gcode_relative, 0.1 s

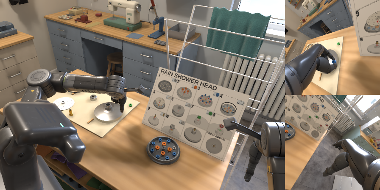R 557 -276 255, 0 0 -100, 97 24 0, 96, tips 15 -12 123, 21 106 124, 4 106 125, -13 107 122, -28 104 102. L 542 304 102, 0 0 -100, -67 -75 0, 4, tips 15 -33 124, 16 -59 126, 6 -44 70, -10 -40 62, -21 -40 56. Base. Camera 61 -323 748, 57 58 -58, 73 -68 3

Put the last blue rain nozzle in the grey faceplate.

T2 G91 G1 X6.7 Y-27.0 Z0.6 A-0.1 B0.1 C0.8 S0.0
